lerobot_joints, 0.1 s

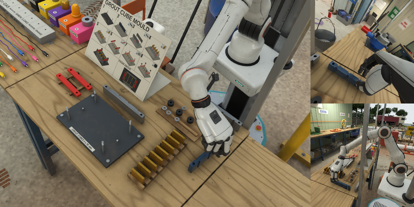R joints -15 27 99 31 64 -125, 563 286 89, 1 3 -100, -6 100 3, 27, tips 22 42 176, 34 91 178, 9 91 178, -15 57 94, -30 56 85. Torso joints 493. Base. Camera 1143 574 1011, -44 -47 -77, -79 61 7
{"j1.pos": -15.4, "j2.pos": 27.2, "j3.pos": 99.5, "j4.pos": 30.9, "j5.pos": 64.2, "j6.pos": -124.9, "grip.pos": 20, "thumb_x.pos": 21.7, "thumb_y.pos": 42.2, "thumb_z.pos": 176.4, "index_x.pos": 33.6, "index_y.pos": 91.1, "index_z.pos": 178.0, "middle_x.pos": 8.6, "middle_y.pos": 90.8, "middle_z.pos": 177.5, "ring_x.pos": -14.5, "ring_y.pos": 56.9, "ring_z.pos": 93.8, "little_x.pos": -30.2, "little_y.pos": 55.7, "little_z.pos": 84.9, "t1.pos": 493.0, "forward.pos": 0.0, "left.pos": 0.0, "turn_left.pos": 0.0}

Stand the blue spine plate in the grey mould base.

{"j1.pos": -15.8, "j2.pos": 25.9, "j3.pos": 102.6, "j4.pos": 32.2, "j5.pos": 62.9, "j6.pos": -125.5, "grip.pos": 20, "thumb_x.pos": 21.6, "thumb_y.pos": 42.2, "thumb_z.pos": 176.5, "index_x.pos": 33.6, "index_y.pos": 91.2, "index_z.pos": 178.0, "middle_x.pos": 8.6, "middle_y.pos": 91.0, "middle_z.pos": 177.6, "ring_x.pos": -14.7, "ring_y.pos": 57.0, "ring_z.pos": 93.8, "little_x.pos": -29.7, "little_y.pos": 55.7, "little_z.pos": 84.7, "t1.pos": 492.9, "forward.pos": 0.0, "left.pos": 0.0, "turn_left.pos": 0.0}
